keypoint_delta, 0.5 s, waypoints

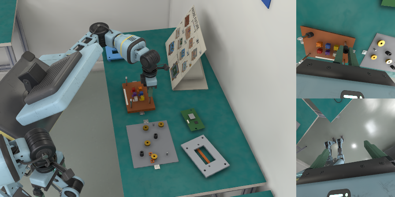R -287 990 620, 0 100 0, -29 0 -96, 110. L 13 1246 1317, 0 100 0, 18 0 -98, 16. Base. Camera 1337, 0 70 72, 100 0 0

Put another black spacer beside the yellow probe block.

L500510500497500516503500484 B500500500
